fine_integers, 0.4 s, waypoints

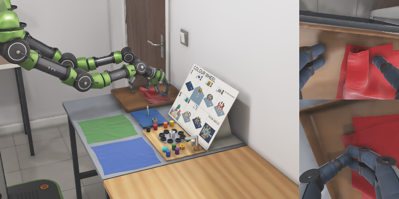R 877 -81 43, 42 1 -91, -90 6 -42, 0, tips 0 -4 144, 12 4 146, -12 4 146. L 784 90 21, 0 0 -100, 100 3 0, 75, tips 0 47 146, 12 -46 146, -12 -46 146. Base. Camera 9 -2105 972, 33 86 -40, 93 -36 -2
87683,-8127,4252,-19094,20283,-4157,0,0,-432,14361,1151,418,14610,-1152,387,14582,78409,9038,2109,-21893,-22507,60,7518,0,4653,14566,1152,-4586,14644,-1152,-4563,14625,0,0,0

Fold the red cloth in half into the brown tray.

87694,-8096,4224,-19096,20284,-4158,0,0,-332,14361,1152,432,14579,-1151,314,14612,77221,8957,1897,-21840,-22437,170,7394,0,4482,14584,1151,-4643,14642,-1152,-4600,14625,-2,3,1
